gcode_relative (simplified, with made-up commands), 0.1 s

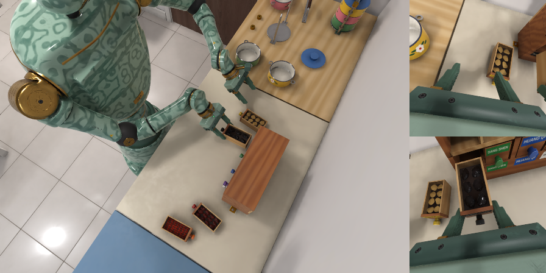R 507 92 74, 72 0 -69, 0 -100 0, 56. L 510 287 91, 71 0 -70, 0 -100 1, 72. Base. Camera 656 -298 1090, -20 30 -93, 86 51 -2

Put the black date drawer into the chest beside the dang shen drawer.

T1 G91 G1 X0.0 Y0.0 Z0.0 A0.0 B0.0 C0.0 S45.4
